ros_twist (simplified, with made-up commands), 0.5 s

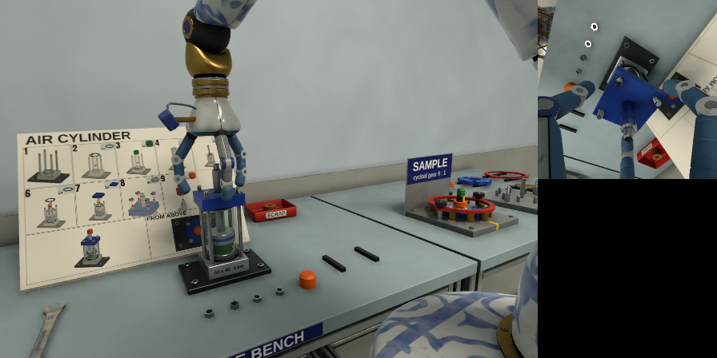R 516 155 1015, 1 1 -100, 100 -9 1, 96, tips 0 -53 147, 49 29 147, -51 29 147. Base. Camera 25 334 1126, 85 -49 -20, -51 -86 -4

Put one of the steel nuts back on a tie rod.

twist: {linear: {x: -0.001, y: 0.000, z: 0.067}, angular: {x: 0.00, y: 0.00, z: 0.00}}
gripper: {position: 0.104}
thumb: {thumb_x: 0.000, thumb_y: -0.002, thumb_z: 0.000}
index: {index_x: 0.000, index_y: 0.000, index_z: 0.000}
middle: {middle_x: 0.006, middle_y: -0.003, middle_z: 0.000}
cmd_vel: {linear: {x: 0.000, y: 0.000}, angular: {z: 0.000}}
